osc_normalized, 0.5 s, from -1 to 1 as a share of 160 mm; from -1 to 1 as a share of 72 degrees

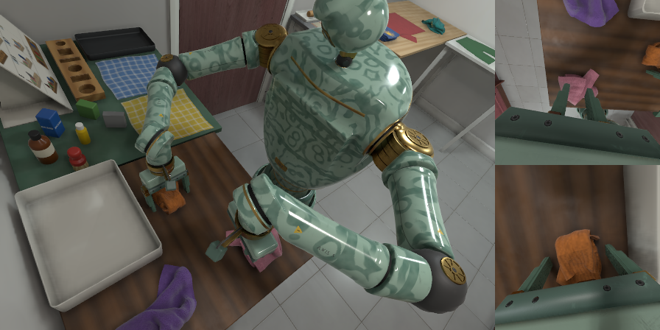R 532 -91 17, -3 24 -97, 100 3 -3, 100. L 492 168 171, -12 -2 -99, -18 -98 4, 30. Base. Camera 714 263 716, -51 -37 -78, -76 62 21

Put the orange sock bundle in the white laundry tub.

[-0.005, -0.041, -0.002, 0.000, 0.000, 0.000, -0.82, 0.000, 0.000, 0.000, 0.000, 0.000, 0.000, 0.46, 0.000, 0.000, 0.000]
